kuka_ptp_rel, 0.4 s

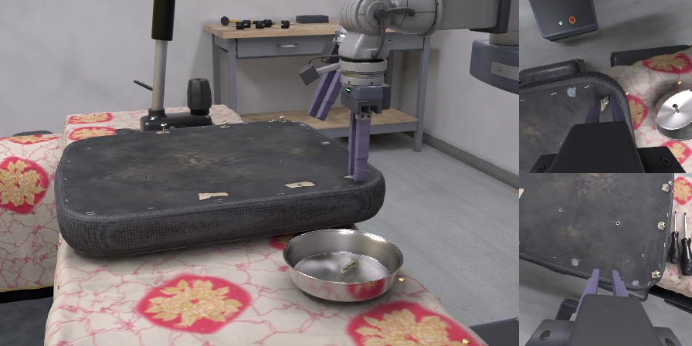R joints -12 21 25 0 -62 0, 596 -54 112, 46 10 -88, 21 -98 0, 22. L joints 6 94 94 0 -90 168, 638 227 84, 1 0 -100, 12 99 0, 18. Torso joints 693. Camera 1019 1029 378, -25 -91 -32, -96 27 -1

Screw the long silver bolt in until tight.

L: PTP_REL {A1 0.08, A2 -0.2, A3 -0.2, A4 0.19, A5 -0.02, A6 -29.99}
L: GRIP(9.6)
